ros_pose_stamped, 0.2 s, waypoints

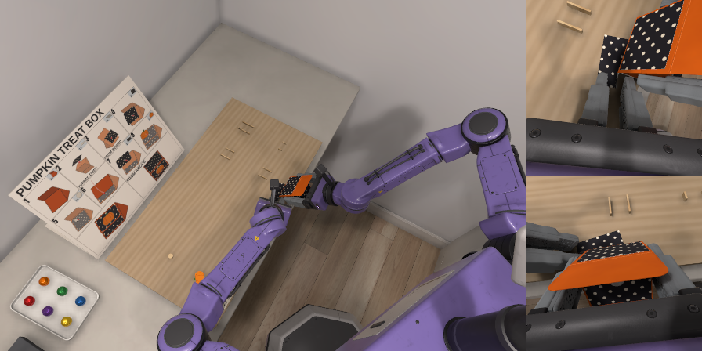R 527 -99 49, 69 33 -65, 48 -88 6, 77. L 529 -31 30, 42 -52 -74, -78 -62 0, 18. Base. Camera 219 327 1074, 34 -32 -88, -56 -83 8
right_pose: {position: {x: 0.5270, y: -0.0993, z: 0.0491}, orientation: {x: -0.877, y: -0.236, z: -0.412, w: 0.075}}
right_gripper: {position: 0.0771}
left_pose: {position: {x: 0.5288, y: -0.0307, z: 0.0300}, orientation: {x: 0.842, y: -0.404, z: 0.323, w: 0.155}}
left_gripper: {position: 0.0183}
base: {forward: 0.0000, left: 0.0000, turn_left: 0.000}

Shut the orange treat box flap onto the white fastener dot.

right_pose: {position: {x: 0.5144, y: -0.1090, z: 0.0541}, orientation: {x: -0.879, y: -0.237, z: -0.408, w: 0.069}}
right_gripper: {position: 0.0700}
left_pose: {position: {x: 0.5321, y: -0.0329, z: 0.0260}, orientation: {x: 0.841, y: -0.404, z: 0.323, w: 0.155}}
